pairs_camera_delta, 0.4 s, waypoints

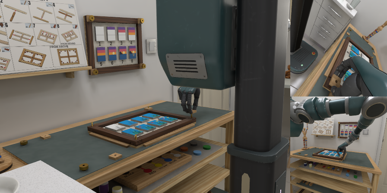R 198 55 1148, 4 98 20, -68 17 -71, 26, tips 15 24 124, 24 65 125, 7 65 125, -10 42 56, -22 42 51. Base. Camera 357, -4 -98 -19

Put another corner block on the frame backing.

position x=-1 y=+4 z=+0 rotation rx=+0.2 ry=+0.5 rz=+0.3 grip=-15 thumb thumb_x=+1 thumb_y=+11 thumb_z=-2 index index_x=-1 index_y=-6 index_z=-2 middle middle_x=+0 middle_y=-4 middle_z=-1 ring ring_x=+0 ring_y=+0 ring_z=+0 little little_x=+0 little_y=+0 little_z=+0 | base forward=+0 left=+1 turn_left=+0.0
